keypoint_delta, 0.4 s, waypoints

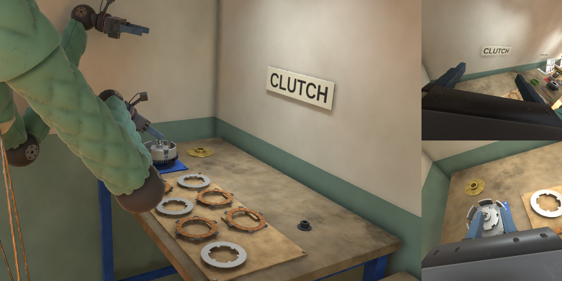R -174 465 1471, 68 61 40, 50 2 -87, 36. L -234 119 1560, 98 18 -6, -6 -2 -100, 110. Camera 1416, 1 31 95, 100 -4 0

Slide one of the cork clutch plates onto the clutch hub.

R482567349491499509492507510 L500499499
